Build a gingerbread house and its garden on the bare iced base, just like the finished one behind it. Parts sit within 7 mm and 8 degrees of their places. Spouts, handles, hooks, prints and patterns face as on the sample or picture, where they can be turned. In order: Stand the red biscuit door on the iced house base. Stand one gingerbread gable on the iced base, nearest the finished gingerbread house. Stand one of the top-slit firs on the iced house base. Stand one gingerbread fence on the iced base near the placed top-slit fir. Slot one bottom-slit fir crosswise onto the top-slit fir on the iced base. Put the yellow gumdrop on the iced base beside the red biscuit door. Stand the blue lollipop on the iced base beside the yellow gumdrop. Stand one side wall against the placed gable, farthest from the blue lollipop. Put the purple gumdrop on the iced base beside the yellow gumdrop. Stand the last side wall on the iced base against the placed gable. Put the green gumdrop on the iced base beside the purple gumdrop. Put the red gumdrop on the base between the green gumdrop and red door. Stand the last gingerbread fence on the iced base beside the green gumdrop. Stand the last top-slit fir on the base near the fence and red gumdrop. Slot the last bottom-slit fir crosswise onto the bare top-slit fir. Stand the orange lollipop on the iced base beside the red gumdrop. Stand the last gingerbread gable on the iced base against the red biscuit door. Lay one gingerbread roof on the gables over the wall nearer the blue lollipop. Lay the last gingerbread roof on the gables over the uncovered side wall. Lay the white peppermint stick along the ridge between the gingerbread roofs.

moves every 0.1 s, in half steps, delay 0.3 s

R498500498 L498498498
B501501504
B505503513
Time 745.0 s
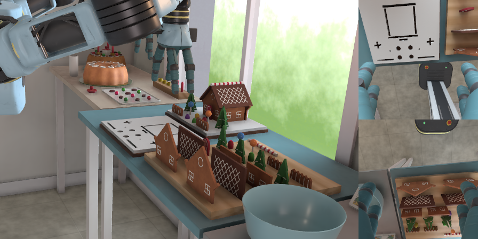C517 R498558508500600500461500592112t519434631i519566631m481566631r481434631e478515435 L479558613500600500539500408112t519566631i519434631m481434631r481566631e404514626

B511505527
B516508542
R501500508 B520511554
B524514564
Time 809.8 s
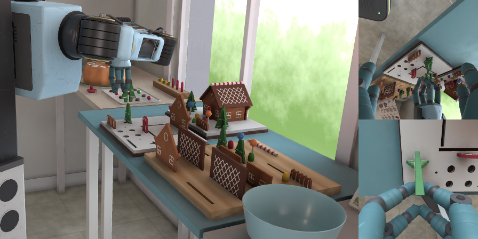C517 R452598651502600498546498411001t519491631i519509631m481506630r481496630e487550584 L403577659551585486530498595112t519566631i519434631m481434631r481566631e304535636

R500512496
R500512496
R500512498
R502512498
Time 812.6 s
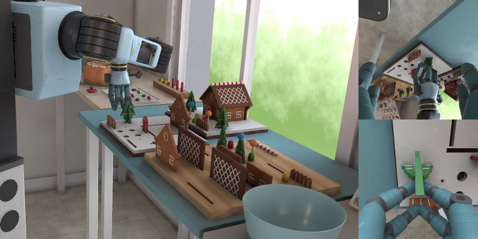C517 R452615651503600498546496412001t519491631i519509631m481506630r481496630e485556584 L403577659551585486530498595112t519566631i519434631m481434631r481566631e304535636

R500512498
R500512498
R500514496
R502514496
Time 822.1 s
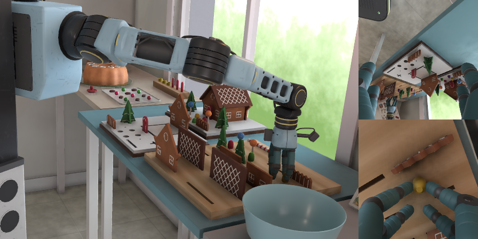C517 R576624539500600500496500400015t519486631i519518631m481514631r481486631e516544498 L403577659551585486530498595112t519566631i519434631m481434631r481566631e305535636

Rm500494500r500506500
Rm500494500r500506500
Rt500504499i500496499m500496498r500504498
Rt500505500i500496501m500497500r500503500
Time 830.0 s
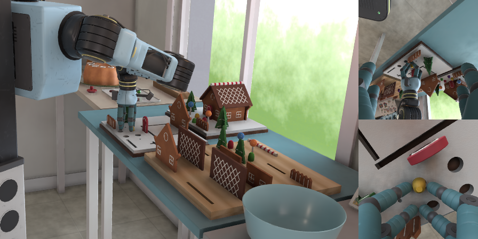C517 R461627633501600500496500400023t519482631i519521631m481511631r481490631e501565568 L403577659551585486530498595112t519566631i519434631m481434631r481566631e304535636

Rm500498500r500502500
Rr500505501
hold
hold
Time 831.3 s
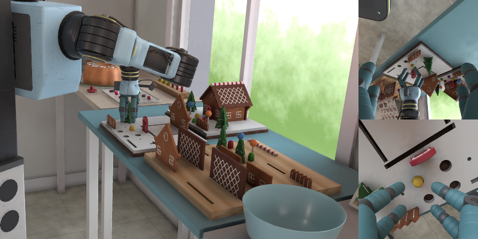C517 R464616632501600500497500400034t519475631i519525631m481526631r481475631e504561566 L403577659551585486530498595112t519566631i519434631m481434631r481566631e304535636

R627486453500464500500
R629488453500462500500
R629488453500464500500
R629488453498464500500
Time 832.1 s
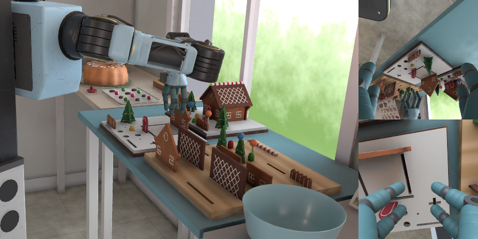C517 R504604617500600500535500406034t519475631i519525631m481526631r481475631e519552542 L403577659551585486530498595112t519566631i519434631m481434631r481566631e304535636

R625490453500462498500
R625492453500464500500
R621508453500466498500
R613530456500472498500
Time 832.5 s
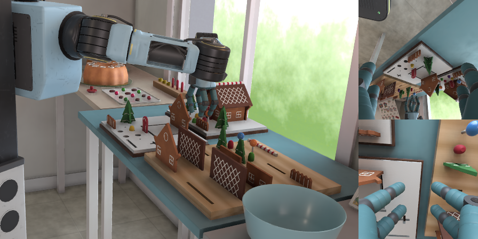C517 R526603610500600500555500416034t519475631i519525631m481526631r481475631e521549533 L403577659551585486530498595112t519566631i519434631m481434631r481566631e304535636

R586550466500482498500
R551562480500490498500
R519550491
R504528498
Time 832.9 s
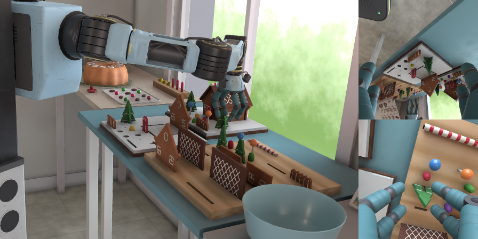C517 R547604602499600500571501429034t519475631i519525631m481526631r481475631e521548530 L403577659551585486530498595112t519566631i519434631m481434631r481566631e304535636

hold
hold
hold
hold
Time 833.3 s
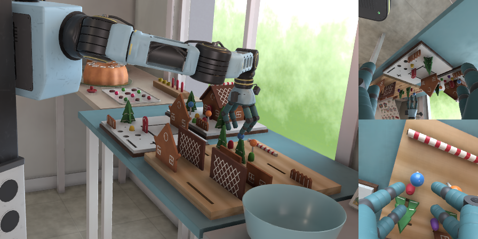C517 R554613599500600500574500432034t519475631i519525631m481526631r481475631e521551531 L403577659551585486530498595112t519566631i519434631m481434631r481566631e304535636

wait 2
R496496500
hold
R496498500
hold
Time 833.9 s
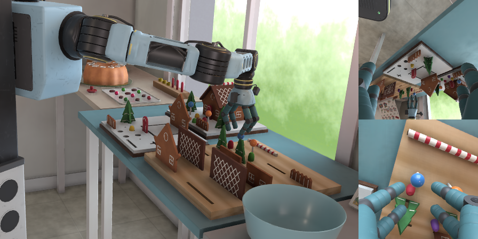C517 R554613600500600500574500432034t519475631i519525631m481526631r481475631e521551531 L403577659551585486530498595112t519566631i519434631m481434631r481566631e304535636

hold
hold
R500514498
R500528498
R500536498
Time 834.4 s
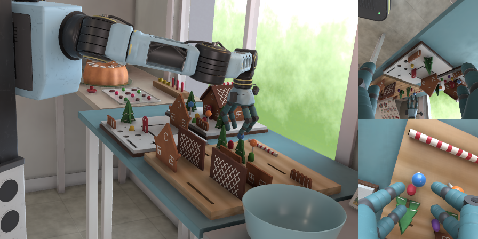C517 R554613600500600500574500432034t519475631i519525631m481526631r481475631e521551531 L403577659551585486530498595112t519566631i519434631m481434631r481566631e304535636

R500532498
R500520498
hold
R498502498
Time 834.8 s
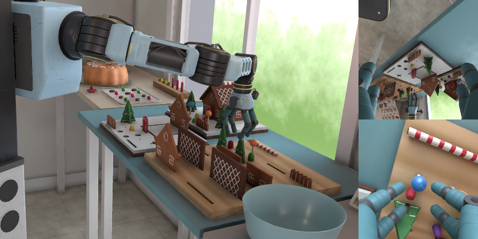C517 R554617600500600500574500432034t519475631i519525631m481526631r481475631e521552532 L403577659551585486530498595112t519566631i519434631m481434631r481566631e304535636

hold
hold
Rt500504500i500496500m500496500r500504500
hold
Rt500504500i500496500r500504500
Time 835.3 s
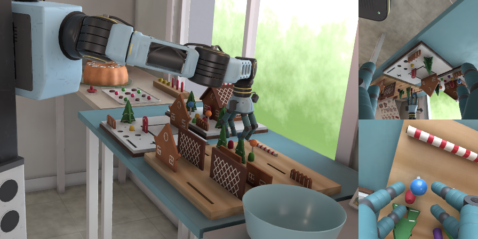C517 R554619600500600500574500432034t519475631i519525631m481526631r481475631e520553532 L403577659551585486530498595112t519566631i519434631m481434631r481566631e304535636

Rt500504500i500496500m500496500r500504500
Rt500504500i500496500m500496500r500504500
Rt500504500i500496500r500504500
Rt500504500i500496500m500496500r500504500
Rt500504500i500496500m500496500r500504500
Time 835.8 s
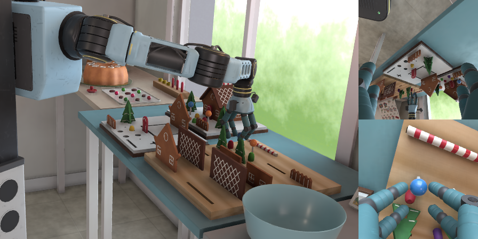C517 R554619600500600500574500432026t519479631i519521631m481522631r481479631e520553532 L403577659551585486530498595112t519566631i519434631m481434631r481566631e304535636

Rt500499500i500501500r500504500
Rt500499500m500496500r500504500
Rm500496501r500504501
Rr500504501
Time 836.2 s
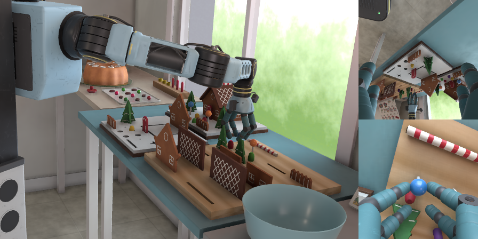C517 R554619600500600500574500432019t519483631i519518631m481517631r481483631e520553532 L403577659551585486530498595112t519566631i519434631m481434631r481566631e304535636

Rm500496500r500505500
Rm500495500r500506500
Rm500494500r500506500
Rr500506500
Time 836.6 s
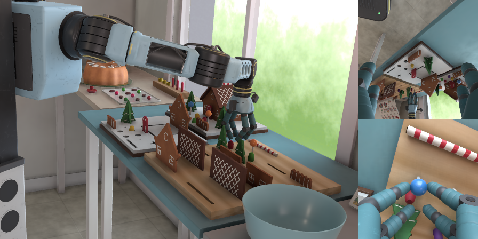C517 R554619600500600500574500432021t519482631i519519631m481513631r481488631e520553532 L403577659551585486530498595112t519566631i519434631m481434631r481566631e304535636

Rm500495500
Rt500503499i500496499m500496498r500504498
Rt500507498i500490497m500491496r500509495
Rt500505500i500495500m500496499r500502499
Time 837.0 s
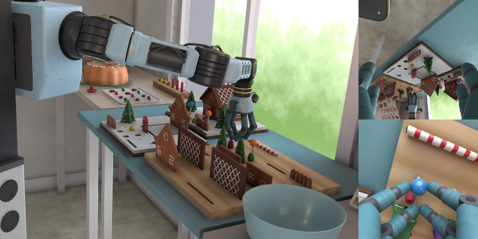C517 R554619600500600500574500432021t519482631i519519631m481508631r481493632e520553532 L403577659551585486530498595112t519566631i519434631m481434631r481566631e304535636

Rt500501499i500497499m500495498r500505498
Rt500504499i500492498m500490496r500510496
Rt500507497i500487495m500486493r500515493
hold
R498496498t500508497m500485493r500515493
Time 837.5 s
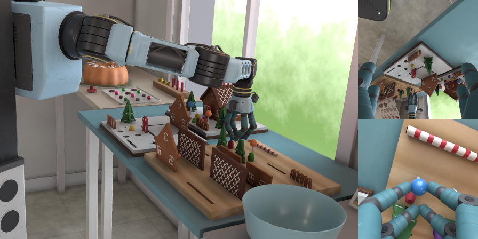C517 R554619600500600500574500432018t519484631i519518631m481507631r481494631e520553532 L403577659551585486530498595112t519566631i519434631m481434631r481566631e304535636

R498482498
R498464498
R492438501
R478420506
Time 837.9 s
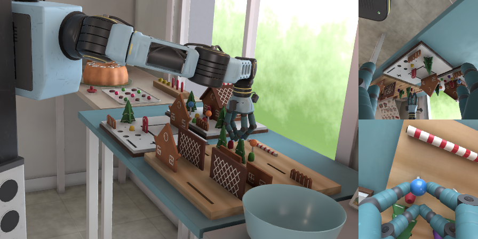C517 R554619600500600500574500432016t519484631i519517631m481506631r481495631e520553532 L403577659551585486530498595112t519566631i519434631m481434631r481566631e304535636

R445418518500494500500
R416426530500486500500
R389450540500478502500
R377470545500472502500e500490522
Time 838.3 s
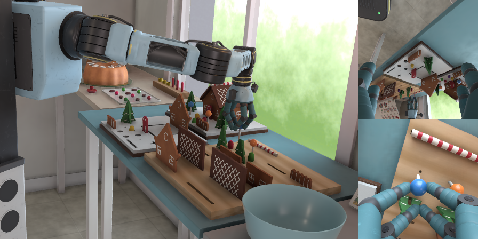C517 R552609601500600500574500432016t519484630i519517631m481506631r481495631e521550530 L403577659551585486530498595112t519566631i519434631m481434631r481566631e304535636

R371488546500470502500e498496532
R369494546500470502500e495502540
R367496546500470502500
R367494548500470502500
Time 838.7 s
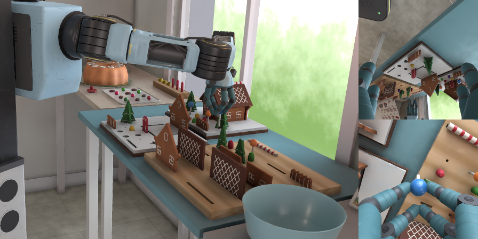C517 R534600607500600500582500442016t519484630i519517631m481506631r481495631e521548531 L403577659551585486530498595112t519566631i519434631m481434631r481566631e304535636

R369494548500470500500
R369494546500472500500
R369494546500472502500
R371494546500472502500
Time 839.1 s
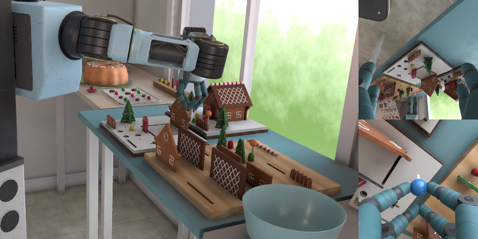C517 R512600616500600500591500458016t519484630i519517631m481506631r481495631e520548538 L403577659551585486530498595112t519566631i519434631m481434631r481566631e305535636

R371494546500470502500
R371496546500470502500
R371502546500470502500
R377516543500472502500
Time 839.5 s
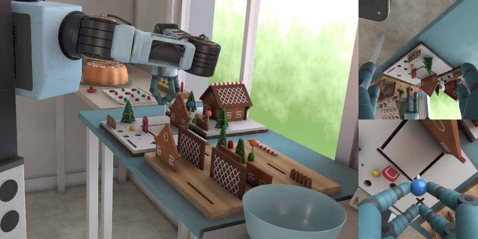C517 R489599624500600500597500474016t519484630i519517631m481506631r481495631e516550551 L403577659551585486530498595112t519566631i519434631m481434631r481566631e304535636

R394544536502478500500
R416572528502486500500
R449580516
R476570506
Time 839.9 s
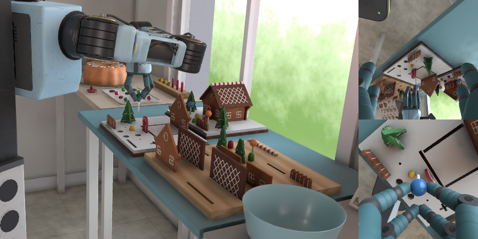C517 R467600632500600499600500491016t519484630i519517631m481506631r481495631e508551565 L403577659551585486530498595112t519566631i519434631m481434631r481566631e304535636

R496544498
hold
hold
hold
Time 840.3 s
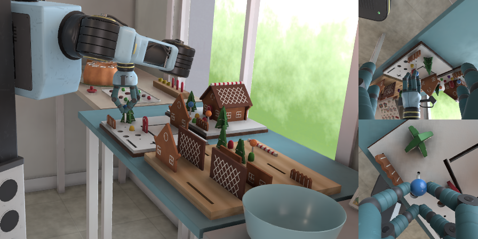C517 R458612635500600499600500496016t519484630i519517631m481506631r481495631e501556572 L403577659551585486530498595112t519566631i519434631m481434631r481566631e305535636

hold
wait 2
R504500496
hold
hold
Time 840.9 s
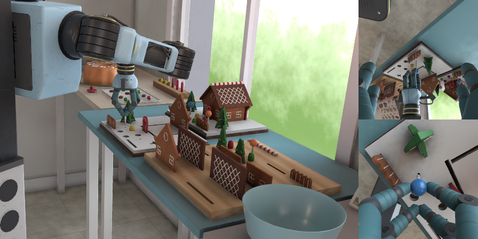C517 R459614635500600500600500495016t519484630i519517631m481506631r481495631e501557571 L403577659551585486530498595112t519566631i519434631m481434631r481566631e304535636

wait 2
R500500496
R498502496
R498506498502500498500
R500508498
R500510498
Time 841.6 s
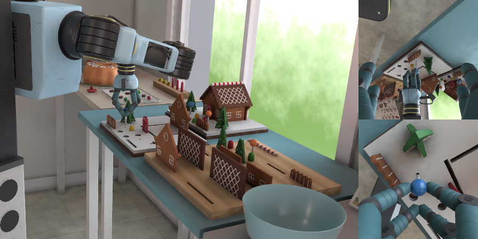C517 R459614635500600500600500495016t519484630i519517631m481506631r481495631e501557571 L403577659551585486530498595112t519566631i519434631m481434631r481566631e304535636

R502510496
R502510496
R502510498
R500508498
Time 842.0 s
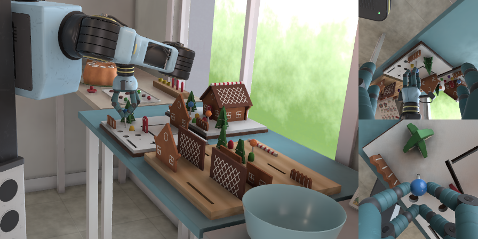C517 R459615635501600500600499495016t519484630i519517631m481506631r481495631e501558571 L403577659551585486530498595112t519566631i519434631m481434631r481566631e304535636

R500508498
hold
hold
hold
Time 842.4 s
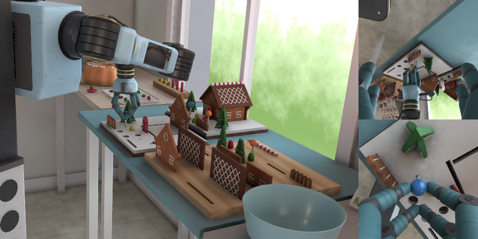C517 R459617635501600500600499495016t519484630i519517631m481506631r481495631e501558571 L403577659551585486530498595112t519566631i519434631m481434631r481566631e304535636

hold
Rt500504499i500494498m500493497r500507497
Rt500501500i500501500m500501500r500501500
Rt500498500i500502500m500502500r500498500
Rt500496500i500504500m500504500r500496500
Rt500490500i500509500m500514499r500485499
Rt500490500m500514499r500483499
Rt500496500i500503500
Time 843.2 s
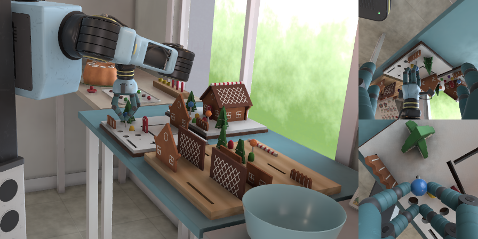C517 R459618635501600501600499495019t519484631i519519631m481509632r481494632e501559571 L403577659551585486530498595112t519566631i519434631m481434631r481566631e304535636

Rt500501500i500498500m500506500
R504486494r500497500
R507460489
R524438474500498500500
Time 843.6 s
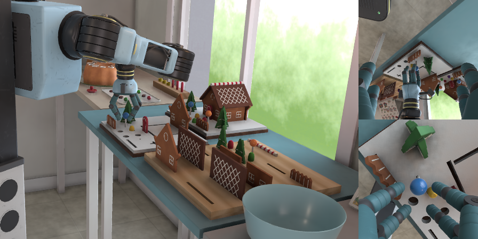C517 R459618635501600501600499495036t519474631i519526631m481521631r481480631e501559571 L403577659551585486530498595112t519566631i519434631m481434631r481566631e304535636

R549430450500494500500
R575442428498488502500
R590460411498484500500
R597478405498482500500
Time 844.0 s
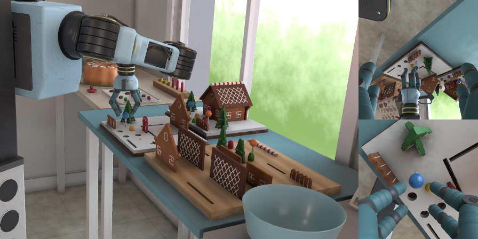C517 R460613634501600501600499496030t519477631i519523631m481523631r481477631e503557570 L403577659551585486530498595112t519566631i519434631m481434631r481566631e304535636

R599486403498482500500
R599490403498482500500
R599490403498482500500
R599492401498482500500
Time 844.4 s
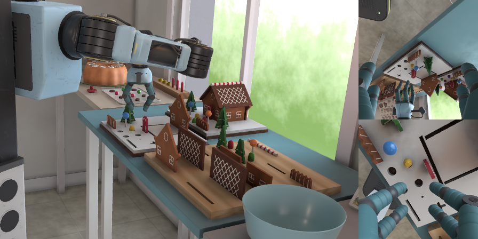C517 R474605621501600501600499504030t519477631i519523631m481523631r481477631e514553555 L403577659551585486530498595112t519566631i519434631m481434631r481566631e304535636

R599492401498482500500
R599492401498482500500
R599492403498480500500
R599490403498480500500
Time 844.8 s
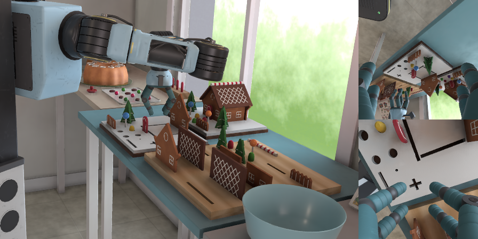C517 R491603605500600501599500514030t519477631i519523631m481523631r481477631e521549534 L403577659551585486530498595112t519566631i519434631m481434631r481566631e304535636

R599490403498482500500
R599490403498482498500
R597492403498482498500
R597492403498482498500
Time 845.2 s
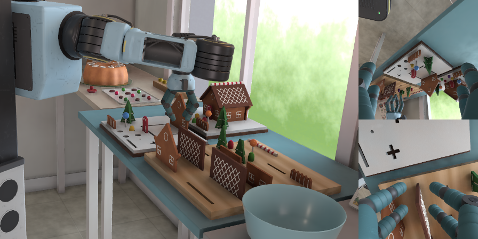C517 R508602588500600501597500525030t519477631i519523631m481523631r481477631e521545512 L403577659551585486530498595112t519566631i519434631m481434631r481566631e304535636

R597494403498482500500
R595504405498484500500
R590524411498484500500
R573546429
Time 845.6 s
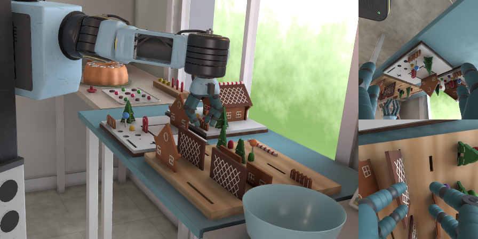C517 R525600572500600501593500536030t519477631i519523631m481523631r481477631e515540496 L403577659551585486530498595112t519566631i519434631m481434631r481566631e305535636

R547560452500494498500
R520554476
R505534490
hold
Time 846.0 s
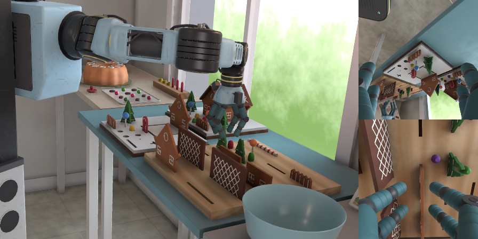C517 R540604557499600500590501544030t519477631i519523631m481523631r481477631e511536487 L403577659551585486530498595112t519566631i519434631m481434631r481566631e305535636

hold
hold
R498498500
hold
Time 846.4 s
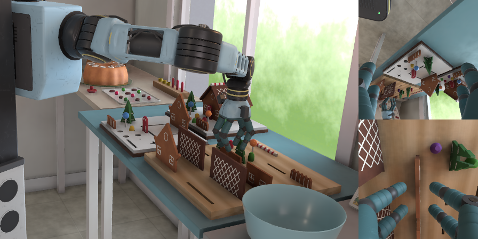C517 R543611554500600500589500545030t519477631i519523631m481523631r481477631e511537487 L403577659551585486530498595112t519566631i519434631m481434631r481566631e305535636

R496498502
R496498502
hold
R496498500
hold
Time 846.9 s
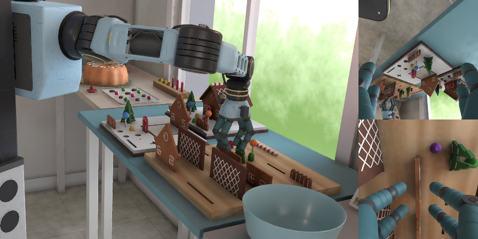C517 R543611554500600500589500545030t519477631i519523631m481523631r481477631e511537487 L403577659551585486530498595112t519566631i519434631m481434631r481566631e305535636

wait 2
R500518498t500504500i500495500m500495500r500505500
R500536498
R500546496t500504500
R498540498i500496499m500496499r500504499
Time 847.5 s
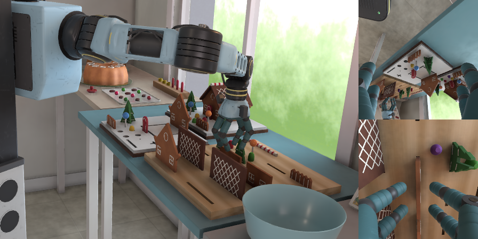C517 R543611554500600500589500545030t519477631i519523631m481523631r481477631e511537487 L403577659551585486530498595112t519566631i519434631m481434631r481566631e305535636

R498526498t500505498i500491497m500491497r500509497
Rt500501500i500497499m500497499r500503499
Ri500502501m500502501r500499501
hold
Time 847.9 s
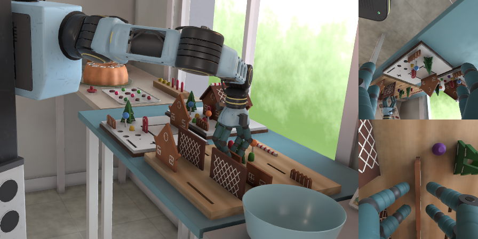C517 R543617554500600500589500545021t519481631i519518631m481518631r481482631e512538489 L403577659551585486530498595112t519566631i519434631m481434631r481566631e305535636

hold
hold
Rr500499500
hold
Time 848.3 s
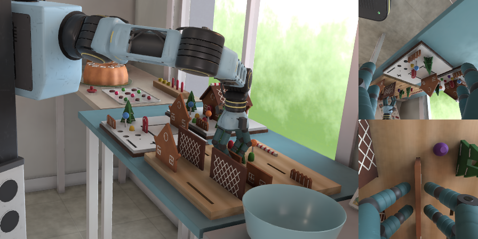C517 R543619554500600500589500545018t519482631i519516631m481516631r481484631e512538489 L403577659551585486530498595112t519566631i519434631m481434631r481566631e305535636

hold
Rt500504501i500495500m500494500r500505500
hold
Rt500505500i500495500r500505500
Rt500506500i500495500m500494500r500505500
Rt500506500i500495500m500494500r500505500
Rt500506500i500495500m500494500r500505500
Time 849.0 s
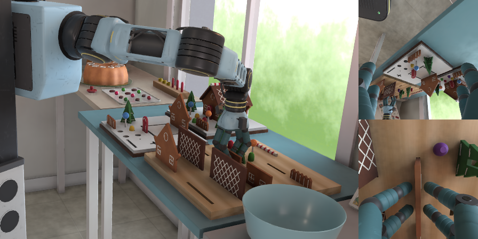C517 R543619554500600500589500545013t519485632i519515631m481514631r481486631e512538489 L403577659551585486530498595112t519566631i519434631m481434631r481566631e305535636

Ri500495500m500499500r500505500
Rt500503499i500497499m500495498r500504499
R500500498t500506497i500492496m500490495r500508496
Rt500509495i500487493m500484492r500512493
R500490498i500486493r500513493
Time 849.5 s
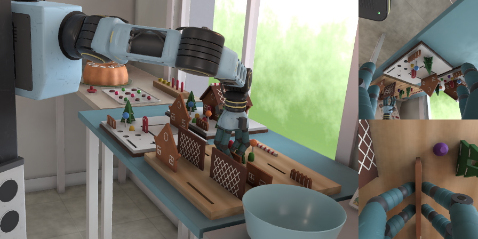C517 R543619554500600500589500545004t519490632i519511632m481510632r481490632e512538489 L403577659551585486530498595112t519566631i519434631m481434631r481566631e305535636

R498474498i500487494
R496450500500502500500e495498490
R494426504e495498488
R487410517500506500500e498500494
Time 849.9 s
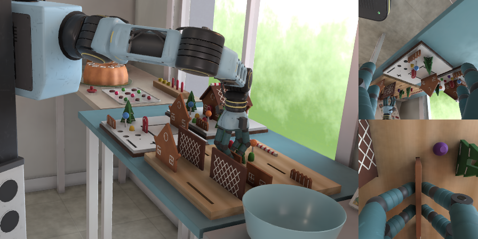C517 R543618554500600500589500545002t519491631i519509631m481509631r481491631e512538489 L403577659551585486530498595112t519566631i519434631m481434631r481566631e305535636

R476406534500512500500
R467420548500522500500
R462440559500534500500
R460462563500542500500
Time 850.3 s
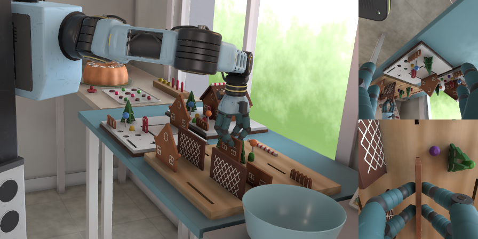C517 R542606556500600500590500543002t519491631i519509631m481509631r481491631e510537487 L403577659551585486530498595112t519566631i519434631m481434631r481566631e305535636

R459476565500546502500
R457484567500548500500
R455486567500548500500
R455488569500548500500
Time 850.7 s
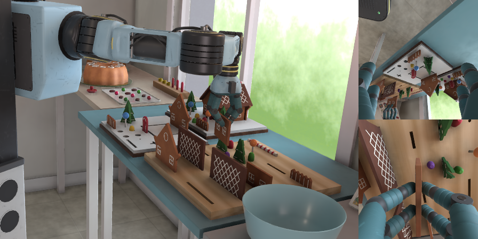C517 R536596566500600500597500524002t519491631i519509631m481509631r481491631e513538491 L403577659551585486530498595112t519566631i519434631m481434631r481566631e305535636

R457488569502548500500
R457490567502548500500
R457490567502546500500
R455490567500546500500
